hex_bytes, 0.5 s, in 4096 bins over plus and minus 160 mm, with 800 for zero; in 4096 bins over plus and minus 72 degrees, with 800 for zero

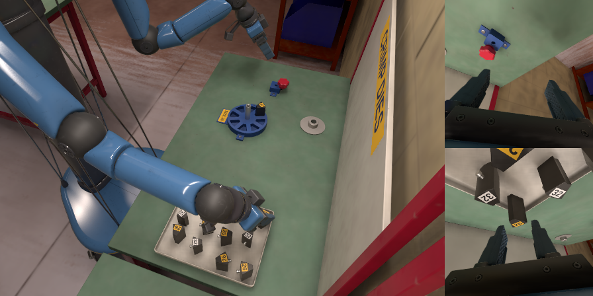R 99 719 377, 52 79 34, -54 0 84, 43. L 157 655 1005, 52 85 9, -16 0 99, 94. Camera 800, 0 78 63, 100 0 0

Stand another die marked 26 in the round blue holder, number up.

8658059347F78007F48BB800800800800800800000
